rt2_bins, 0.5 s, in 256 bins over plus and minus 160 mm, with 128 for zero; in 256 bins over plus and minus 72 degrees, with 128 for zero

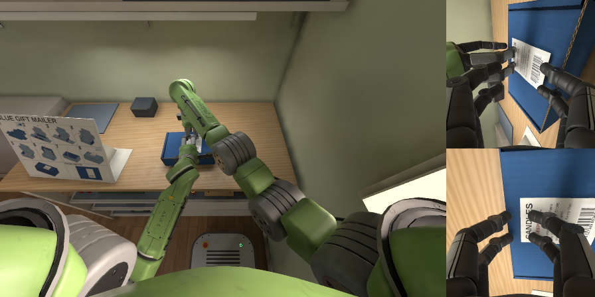R 599 149 952, 9 1 -100, -100 -3 -9, 22, tips 18 -20 147, 18 18 147, -18 19 147, -18 -19 146. L 490 140 984, 82 9 -56, -56 -7 -83, 51, tips 18 34 147, 18 -34 147, -18 -34 147, -18 34 146. Base. Head 0 55. Camera 101 1 1524, 57 0 -82, 0 -100 0

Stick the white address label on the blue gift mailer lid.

0 128 128 128 128 128 128 196 128 128 128 128 129 128 128 128 128 128 128 128 111 135 134 128 128 128 152 128 128 128 128 128 128 128 128 128 128 128 128 128 128 128 128 128
